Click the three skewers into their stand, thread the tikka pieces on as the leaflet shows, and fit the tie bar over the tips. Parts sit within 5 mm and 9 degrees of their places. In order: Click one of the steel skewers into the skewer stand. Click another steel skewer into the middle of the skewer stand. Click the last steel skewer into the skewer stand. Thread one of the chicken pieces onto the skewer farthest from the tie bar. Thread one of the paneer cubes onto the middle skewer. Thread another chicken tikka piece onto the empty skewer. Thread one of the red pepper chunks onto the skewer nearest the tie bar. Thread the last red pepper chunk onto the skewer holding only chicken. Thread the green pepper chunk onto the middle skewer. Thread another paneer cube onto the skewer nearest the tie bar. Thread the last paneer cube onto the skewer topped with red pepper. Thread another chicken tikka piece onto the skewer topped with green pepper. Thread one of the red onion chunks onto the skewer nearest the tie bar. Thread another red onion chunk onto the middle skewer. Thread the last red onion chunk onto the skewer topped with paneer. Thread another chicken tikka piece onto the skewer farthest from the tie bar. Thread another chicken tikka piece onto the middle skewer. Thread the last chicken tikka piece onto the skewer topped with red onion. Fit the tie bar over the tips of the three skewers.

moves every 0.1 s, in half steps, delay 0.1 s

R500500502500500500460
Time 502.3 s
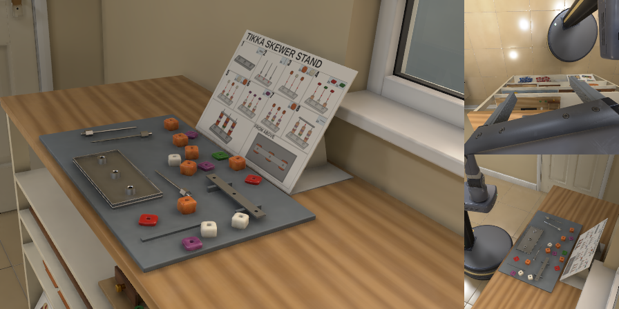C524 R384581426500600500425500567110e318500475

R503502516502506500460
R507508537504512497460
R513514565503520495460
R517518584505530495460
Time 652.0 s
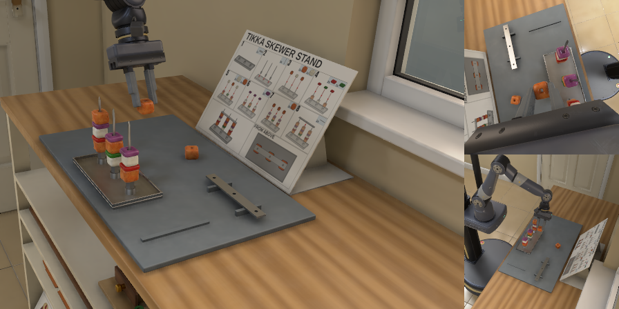C524 R455601531523591467417500444028e383506499

R428466482
R447474489500504500500
R473486495
hold
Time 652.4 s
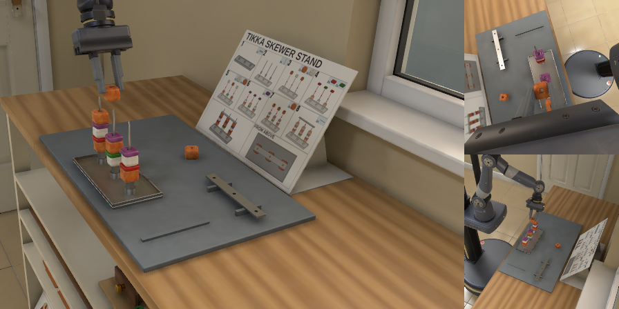C524 R441594528523591466416501446028e374502494

hold
R502500498
hold
hold
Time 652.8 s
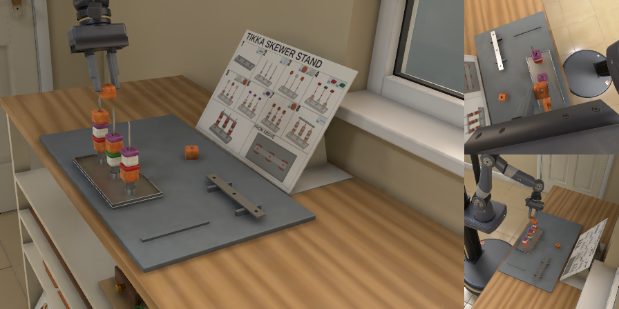C524 R441594528522591466416501446028e374502494

R511502482
R521506468
R521510468
R512510478
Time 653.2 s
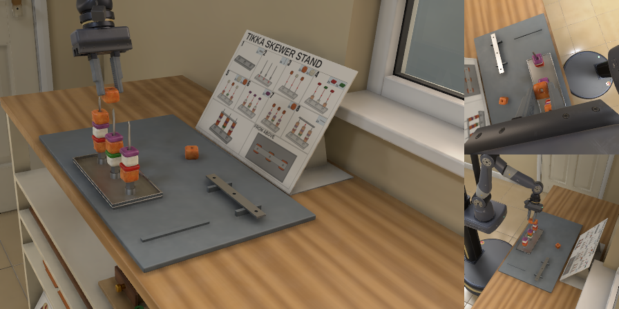C524 R444595523522591466416500446028e375502492

R506514487
R503518495
R500524498
R500534498
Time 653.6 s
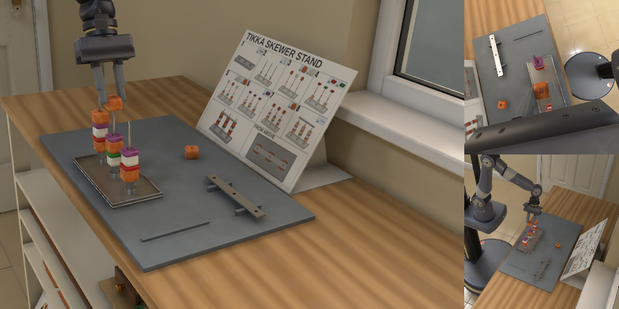C524 R445600521522591466416500446028e377503493

R500550498
R500560500
R498552500
R498534498500500500512
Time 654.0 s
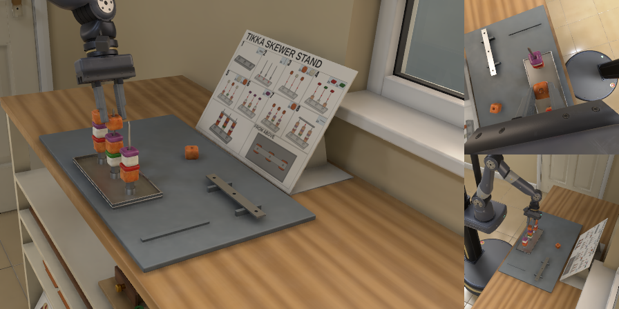C524 R445611522522591466416500446028e382505497

R500514498
hold
hold
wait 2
R491482516
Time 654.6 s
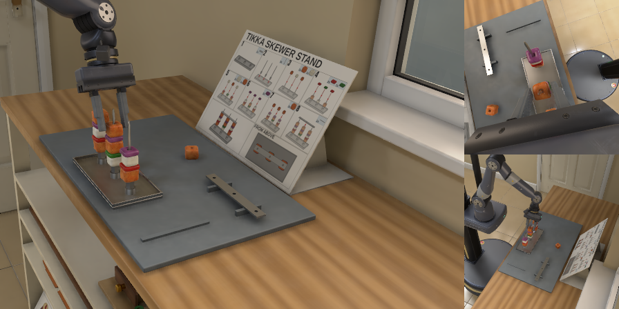C524 R445613521522591466416500446040e383506498

R482466534
R490466546500504500500
R507476554500508500503
R538502554500514502500
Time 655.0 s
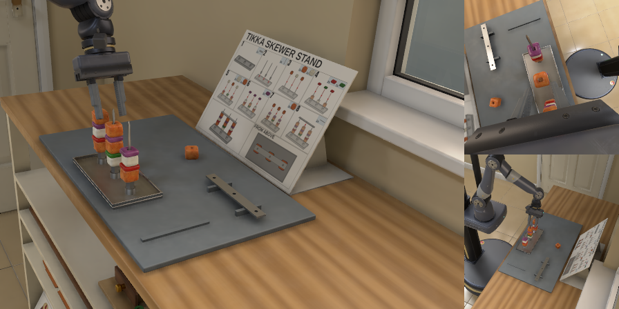C524 R443607530522591465415501448040e382506501

R564524552500518500500
R579540545500520500500
R583544542500522500500
R585546542500522500500
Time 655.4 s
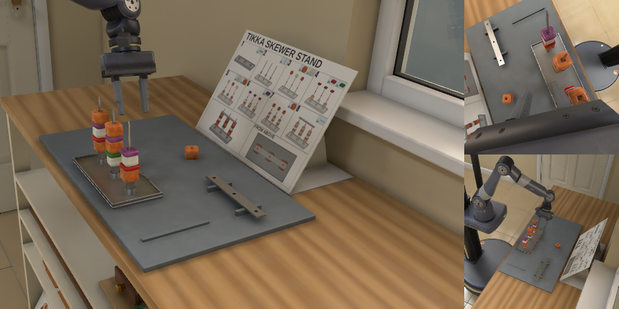C524 R457613541516591462408500460043e397518513

R584544540500520498500
R582544540502520498500
R578542539502520500500
R567536533502518500500
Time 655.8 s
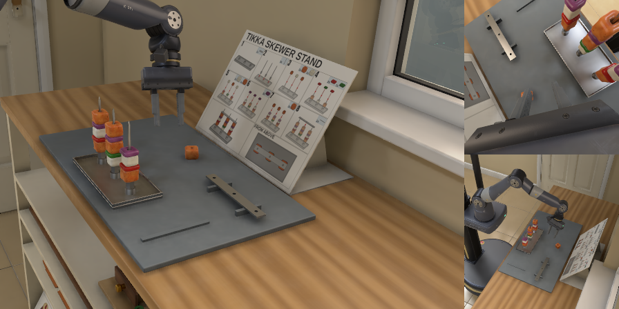C524 R475623550510591460403500475043e413538523

R549526524500512498500
R524510512500506498500
R507502503
hold
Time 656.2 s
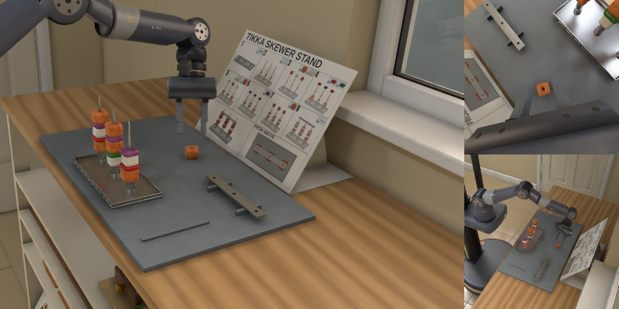C524 R484628555506591459401499484043e418548526

hold
R500514498
R500532498502502500500
R500540498500504500500
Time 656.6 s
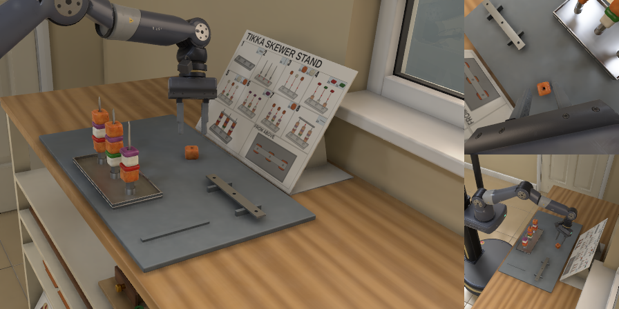C524 R484630555507591460401500483043e419550527

R500538498500504500500
R498530498
R498520498
R498512498
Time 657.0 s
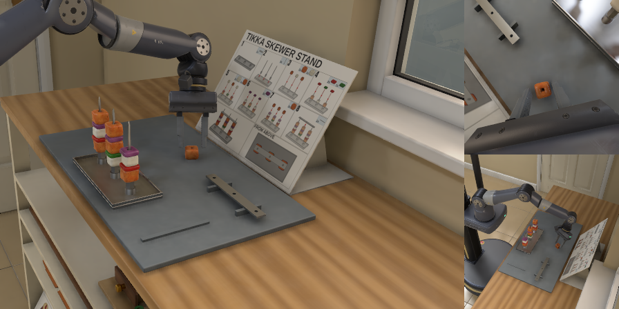C524 R484638555506591460401500486043e420553527

R500506498
R500500498
R500498498500500500483
hold
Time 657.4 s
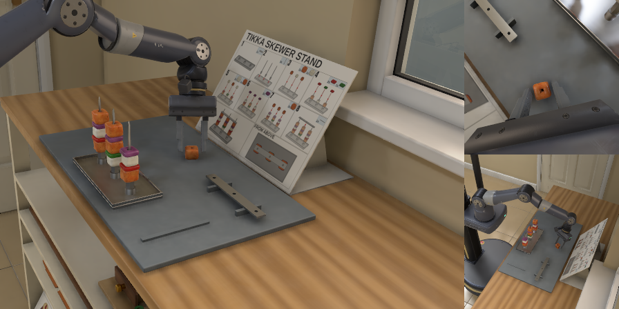C524 R484639555505591460401500486043e420554528

hold
hold
R500494498
R500474498
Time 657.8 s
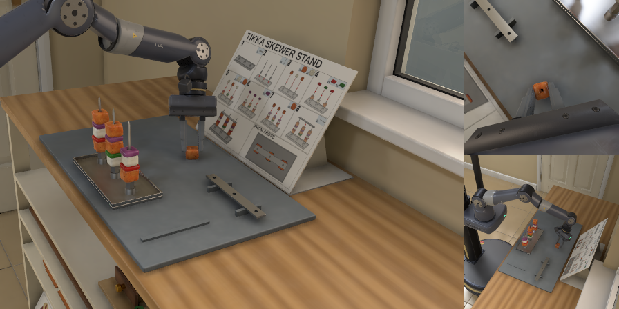C524 R484639555505591460401500486028e420554528

R497448494502502500500
R493426481500510500500
R490416467500520500500
R488424453500530500500
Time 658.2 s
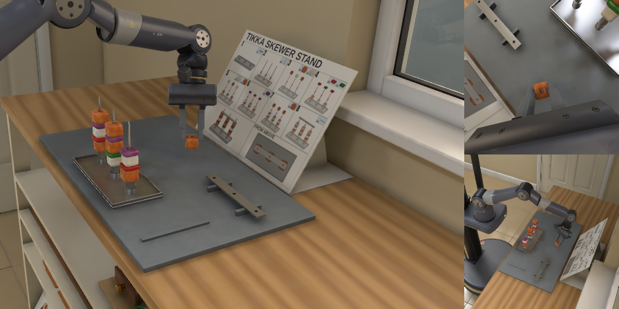C524 R483629553504591460401500489028e419548526

R486438446500534500500
R486446442500536500500
R484444442500538500500
R483444440498538500500
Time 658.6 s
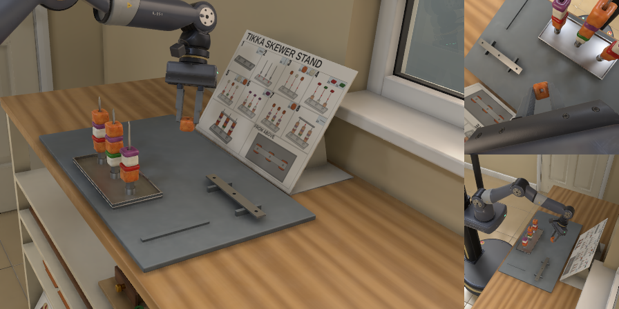C524 R481614541494592461401500516028e417537516

R483444440498538500500
R482446442500538500500
R480452445500536502500
R478456445500536502500
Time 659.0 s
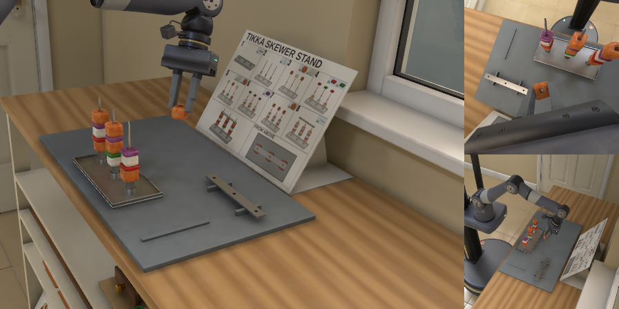C524 R477602529483592464410500544028e415529507

R475462448500536500500
R469470451500536500500
R463476450498538500500
R457484453498538500500
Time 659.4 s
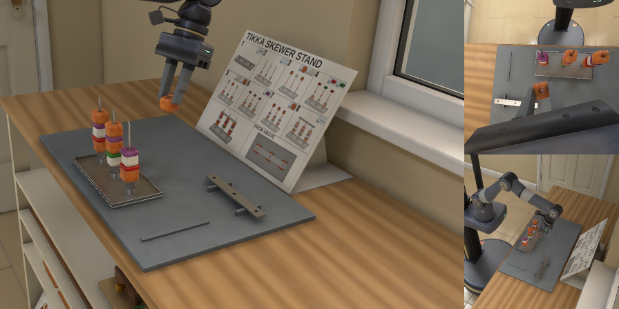C524 R472595519474592469423500564028e412524501

R454492457500536500500
R460498466500528500500
R470502477500522502500
R481502487500512502500
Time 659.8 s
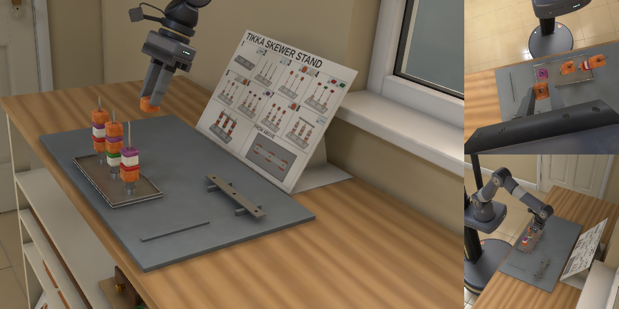C524 R463594510467591477443500582028e406516493

hold
hold
hold
R481502487
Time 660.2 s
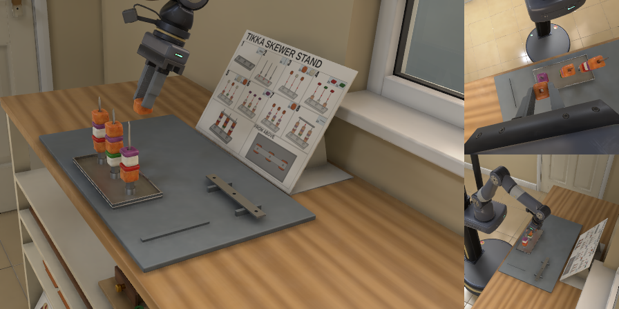C524 R462594509466591478446500584028e406516493

R466506478
R468508479
R477512486
R488514492
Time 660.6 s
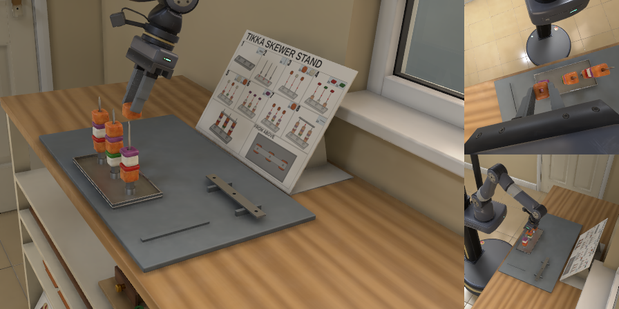C524 R456596505466591478446500584028e401512491

R495516497
R500524498
R500534498
R500550498
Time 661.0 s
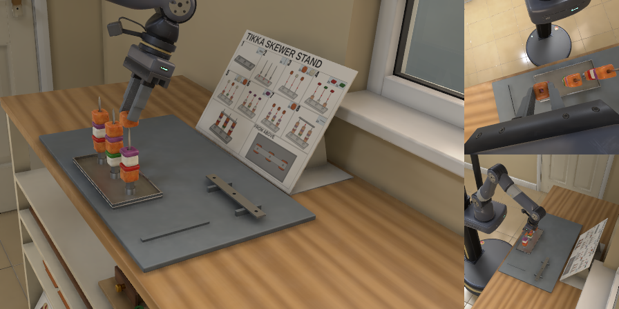C524 R456602505465591478446500584028e403513491

R498560498
R498552500
R498534500500500498512
R498516498
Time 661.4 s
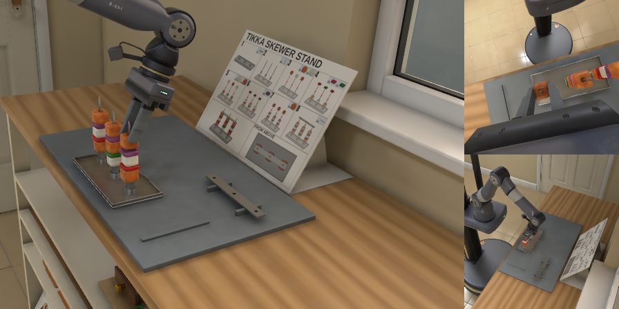C524 R455613505466591478446500584030e406516492

hold
hold
R500498500
hold
hold
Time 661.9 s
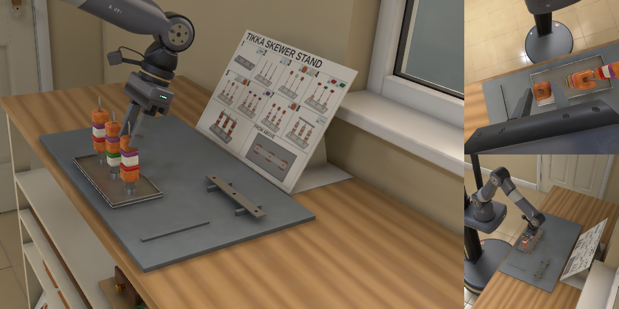C524 R455613505466591478446500584040e407516492

hold
R520490511500502500500
R545482523502504500500
R563476523502512498500
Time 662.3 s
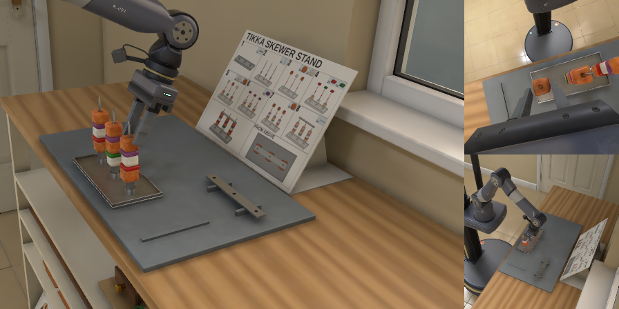C524 R460611507466592479447500585040e409518494

R571468514503522495496
R572466504503530493500
R566466496505534491500
R564468493504536489500
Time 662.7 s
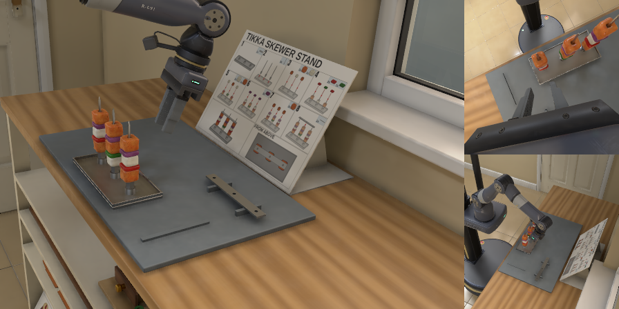C524 R475604509466593488465500594036e417525492

R565468491502538489500
R566468493500536490500
R566468493500536490500
R560472494502536489500
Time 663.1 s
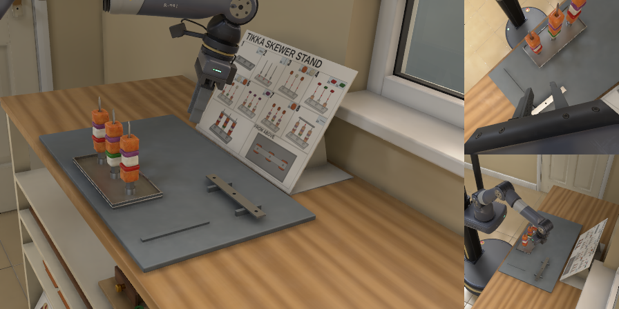C524 R488598508471596496490501599036e423530490

R556480492500536490500
R552488493498536490500
R548498496498536490500
R540508495498536490500
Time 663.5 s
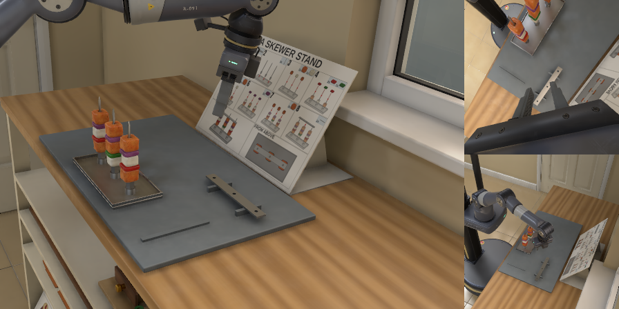C524 R502595507479598504520500598036e431540488

R533518494498536488500
R526528497496536489500
R518538499496536490500
R512550498496536490500
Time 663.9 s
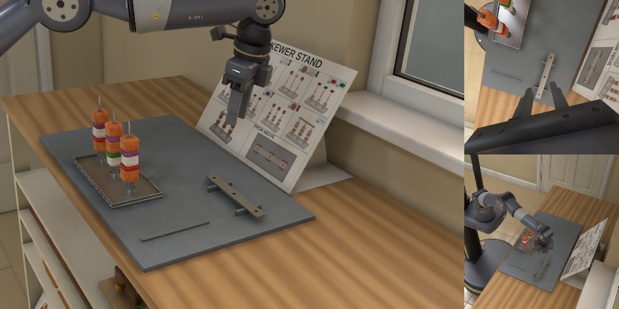C524 R508600506487599506543500590036e432542487

R506558497494536491500
R502566500494536491500
R500570500494536491500
R498570498493536493500
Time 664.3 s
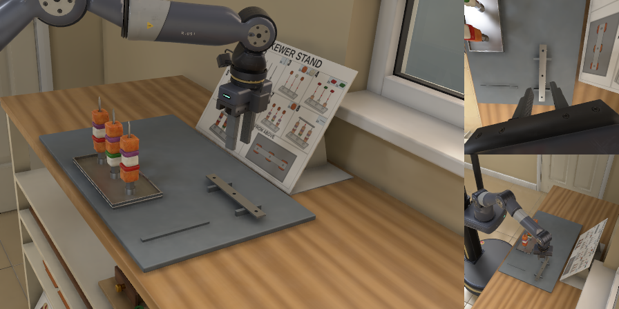C524 R509616506495600505569500573036e430539488

R498568498493536493500
R498558498493530495500
R498540498495522497500
R498520498497510496500
